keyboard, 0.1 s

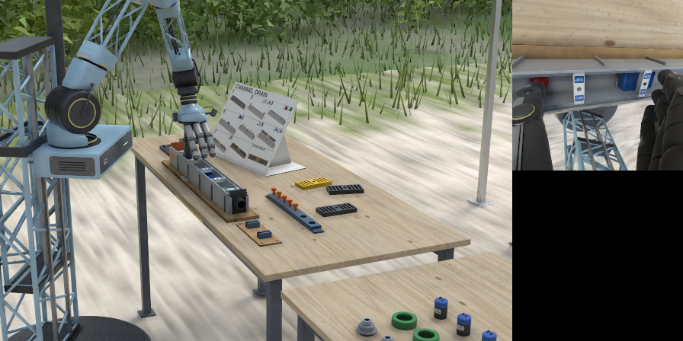R -217 825 2865, 13 96 -27, 38 -30 -88, 152, tips 0 -89 178, 30 91 178, 0 90 178, -30 89 180. Base. Camera 925, 0 30 96, 100 0 0

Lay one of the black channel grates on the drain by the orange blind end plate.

> r2 s1
